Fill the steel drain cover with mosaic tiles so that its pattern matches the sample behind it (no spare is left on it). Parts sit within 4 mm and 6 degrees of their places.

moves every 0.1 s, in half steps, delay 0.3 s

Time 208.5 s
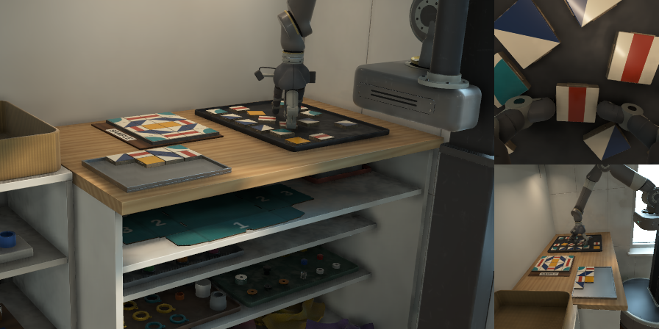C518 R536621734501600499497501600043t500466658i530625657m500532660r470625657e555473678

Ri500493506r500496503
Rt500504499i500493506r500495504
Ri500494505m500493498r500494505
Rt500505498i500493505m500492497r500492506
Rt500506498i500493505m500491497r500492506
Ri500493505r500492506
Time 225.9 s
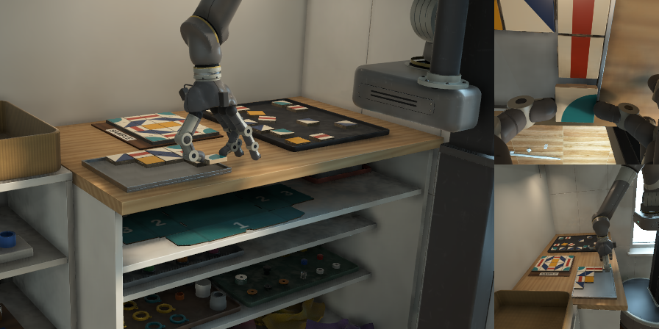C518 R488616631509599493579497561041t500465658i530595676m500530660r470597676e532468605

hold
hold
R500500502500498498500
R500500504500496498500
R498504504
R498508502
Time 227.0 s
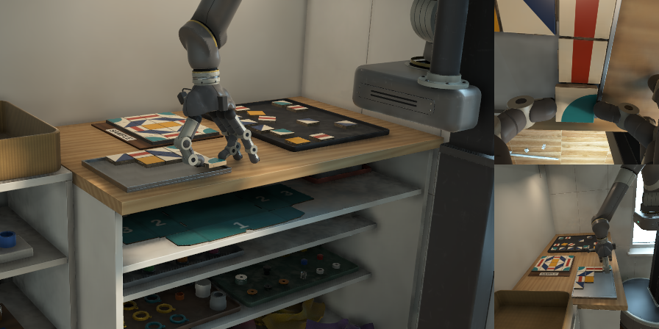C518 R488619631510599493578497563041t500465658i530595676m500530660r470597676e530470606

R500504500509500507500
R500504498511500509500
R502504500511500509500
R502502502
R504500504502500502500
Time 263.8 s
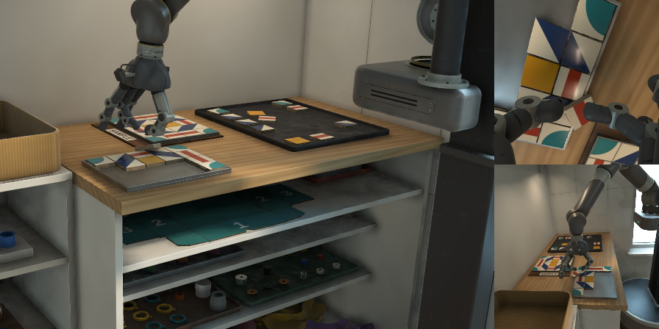C518 R443608643489599497423493563020t500474657i530602673m500517657r470602673e526476633

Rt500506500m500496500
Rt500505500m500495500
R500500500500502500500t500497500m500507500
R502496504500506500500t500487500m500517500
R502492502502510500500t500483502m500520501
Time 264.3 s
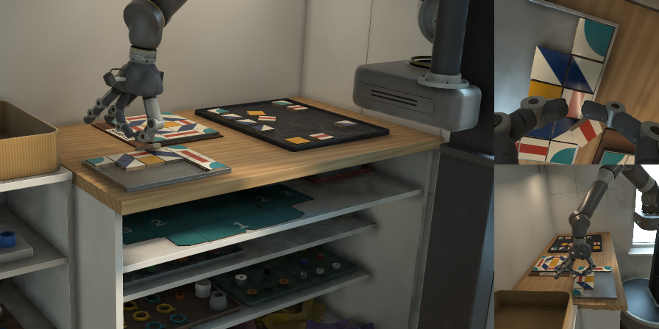C518 R442609641488599497424493564011t500480658i530624657m500514660r470624657e525477632

R502490504504520498500
R501492506504532498500
R503494510506544499500t500497500
R505496513508552497500t500499499
R503496510509556495500
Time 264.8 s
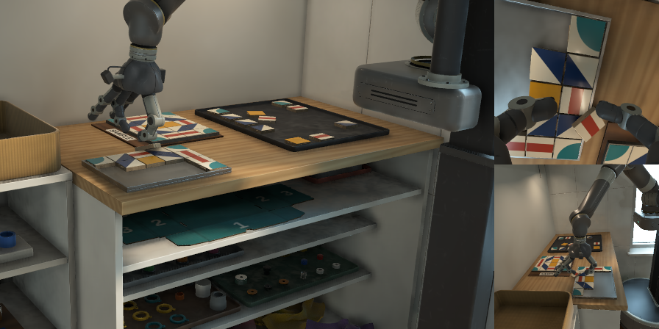C518 R442607642489599501435492576046t500464659i530624657m500534661r470624657e525476628

R501498512507558495500
R500498514507556495500
R502500514507556493500
R503500512507558493500
R503502512505556493500
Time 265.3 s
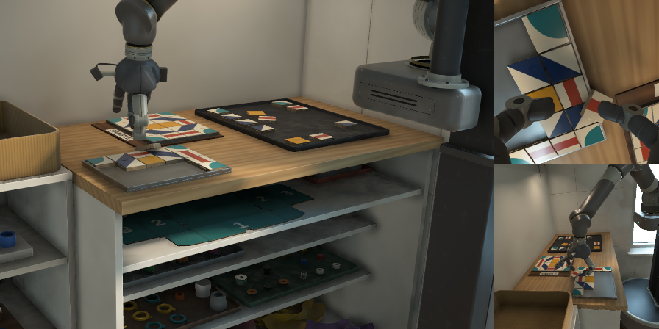C518 R443606646497599512483488598048t500463659i530624657m500535661r470624657e522480616

R502502514503556492500
R502502516503556492500
R500504514503556492500
R500504514501558492500
R502502516499558490500
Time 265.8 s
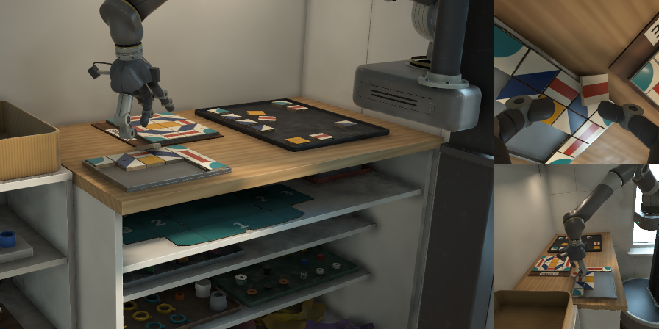C518 R444607650511598514536483592048t500463659i530624657m500535661r470624657e517490612

R504502517499556492500
R504504517497556492500
R502504516497558492500
R502506518495558493500
R504506517495556493500
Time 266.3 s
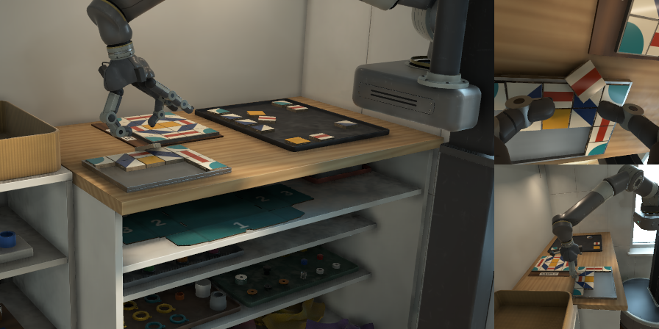C518 R445607653525597503578478559048t500463659i530624657m500535661r470624657e512502618

R506506519495556493500
R504508517493556495500
R504510517493554495500
R504508515494548497500
R505508513494538497500
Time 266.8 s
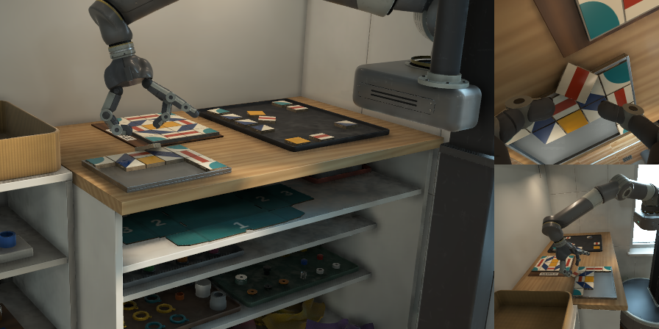C518 R446609658527595483596474510048t500463659i530624657m500535661r470624657e511510628

R503506508496530500500
R501506506498520500500
R502504502498510500500
R502504502498504500500
R500502502500502500500
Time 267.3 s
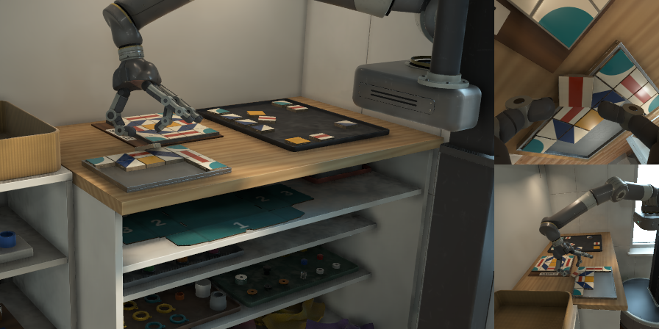C518 R446611660521593471593472478048t500463659i530624657m500535661r470624657e511511634

R500500500
hold
hold
hold
R502508496
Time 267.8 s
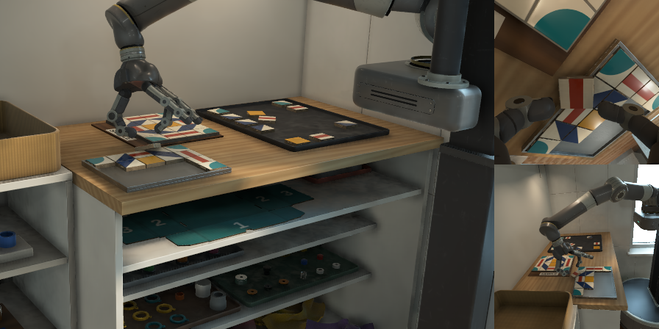C518 R447612661521593470593471476048t500463659i530624657m500535661r470624657e511511634

R505516495
R505522491
R505522489500500498500
R505520491
R505516495
R504512498500498500500
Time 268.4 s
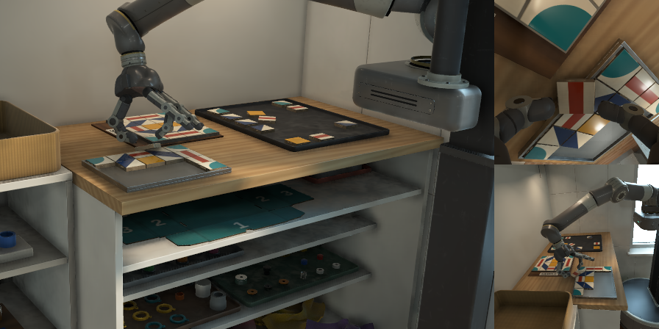C518 R447615659521593470593471476048t500463659i530624657m500535661r470624657e511512633

R502508500
hold
hold
hold
R500500500
